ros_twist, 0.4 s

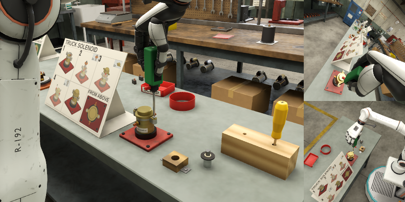R 574 79 257, 0 2 -100, 37 93 2, 36, tips 21 39 176, 29 96 178, 5 96 178, -18 90 173, -39 94 155. Base. Camera -64 -349 499, 75 51 -42, 55 -84 -4

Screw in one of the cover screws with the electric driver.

twist: {linear: {x: -0.001, y: 0.002, z: -0.002}, angular: {x: 0.00, y: 0.00, z: 0.00}}
gripper: {position: 0.021}
thumb: {thumb_x: 0.000, thumb_y: 0.000, thumb_z: 0.000}
index: {index_x: 0.000, index_y: 0.000, index_z: 0.000}
middle: {middle_x: 0.000, middle_y: 0.000, middle_z: 0.000}
ring: {ring_x: 0.000, ring_y: 0.000, ring_z: 0.000}
little: {little_x: 0.000, little_y: 0.000, little_z: 0.000}
cmd_vel: {linear: {x: 0.000, y: 0.000}, angular: {z: 0.000}}
